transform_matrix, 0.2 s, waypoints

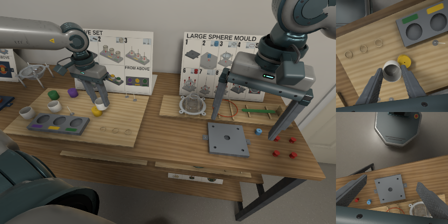R 441 -3 1097, 0 0 -100, 0 100 0, 128. L 432 520 957, 0 0 -100, -14 99 -1, 47. Base. Camera 125 41 1407, 61 32 -72, 47 -88 0
right matrix: -1.000 0.000 -0.003 0.441 0.000 1.000 -0.001 -0.003 0.003 -0.001 -1.000 1.097; gripper: 0.128
left matrix: -0.990 -0.141 0.004 0.432 -0.141 0.990 -0.005 0.520 -0.003 -0.005 -1.000 0.957; gripper: 0.047
base: 0.000 0.000 0.000

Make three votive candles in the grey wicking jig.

right matrix: -1.000 0.001 -0.002 0.442 0.001 1.000 -0.003 -0.003 0.002 -0.003 -1.000 1.097
left matrix: -0.987 -0.158 -0.001 0.406 -0.158 0.987 0.002 0.537 0.001 0.002 -1.000 0.959; gripper: 0.041
